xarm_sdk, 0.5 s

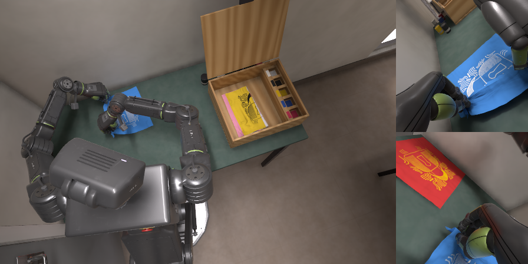R 396 164 66, 1 0 -100, -24 97 0, 0, tips 18 48 120, 22 59 125, 5 38 120, -12 48 122, -28 49 109. L 558 202 62, -1 0 -100, -21 98 0, 0, tips 13 -52 122, 22 -48 125, 2 -48 126, -12 -47 121, -28 -49 109. Base. Camera -58 -232 1194, 32 -1 -95, -12 -99 -3
right.set_servo_cartesian([395.9, 164.0, 65.7, -179.9, 0.7, -165.9])
right.set_gripper_position(0)
right.move_thumb(17.8, 48.0, 119.8)
right.move_index(21.5, 59.3, 124.7)
right.move_middle(5.0, 38.0, 120.2)
right.move_ring(-12.2, 47.6, 121.8)
right.move_little(-27.9, 49.3, 108.9)
left.set_servo_cartesian([558.3, 202.2, 62.3, 180.0, -0.6, -167.9])
left.set_gripper_position(0)
left.move_thumb(13.0, -52.1, 122.5)
left.move_index(22.2, -48.5, 125.1)
left.move_middle(1.9, -48.3, 125.6)
left.move_ring(-12.5, -47.1, 121.4)
left.move_little(-28.0, -49.4, 109.2)
base.move(0.0, 0.0, 0.0)

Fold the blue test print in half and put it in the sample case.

right.set_servo_cartesian([395.6, 142.7, 130.9, -179.9, 1.1, -166.3])
right.move_thumb(19.3, 67.6, 108.7)
right.move_index(20.1, 42.0, 117.6)
right.move_middle(5.2, 38.3, 120.3)
right.move_ring(-12.2, 47.9, 121.8)
right.move_little(-27.8, 49.3, 108.9)
left.set_servo_cartesian([558.7, 177.9, 132.2, 180.0, -0.5, -167.9])
left.move_thumb(19.4, -81.1, 105.0)
left.move_index(18.1, -29.1, 115.4)
left.move_middle(4.9, -38.6, 119.9)
left.move_ring(-12.5, -47.2, 121.4)
left.move_little(-27.9, -49.3, 109.2)
